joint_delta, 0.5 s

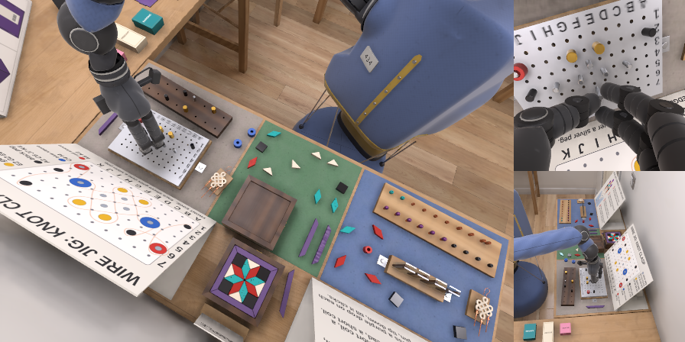R joints 129 30 -116 96 -65 33 57, 818 -93 68, 9 24 -97, -23 95 21, 0, tips 0 -10 177, 15 10 179, -15 6 177. Torso joints 324. Base. Camera 757 255 634, -22 -26 -94, -86 50 6

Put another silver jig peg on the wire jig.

R494504502507504486513500t500504498i500493498m500499500 B500500500
